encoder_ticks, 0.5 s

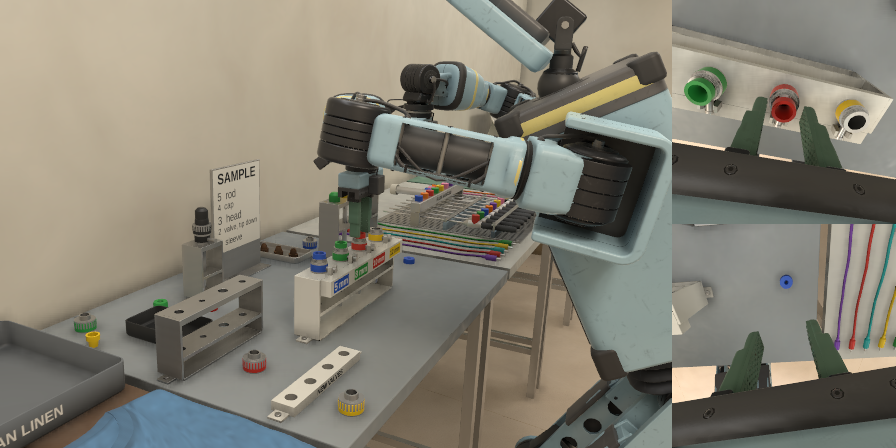R joints 135 64 -90 118 -75 101 -125, 423 -310 244, 0 0 -100, 0 -100 0, 44. L joints 127 12 -96 94 100 -85 72, 467 -6 162, -1 0 -100, -16 -99 0, 34. Torso joints 404. Base. Camera 107 1190 501, 31 -91 -26, -94 -33 2
3583,2781,1023,3389,1192,3192,624,44,3495,2184,951,3117,3187,1077,2867,34,404,0,0,2048

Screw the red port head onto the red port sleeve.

3584,2781,1023,3388,1193,3193,624,44,3538,2307,978,3161,3222,1025,2794,50,403,0,0,2048
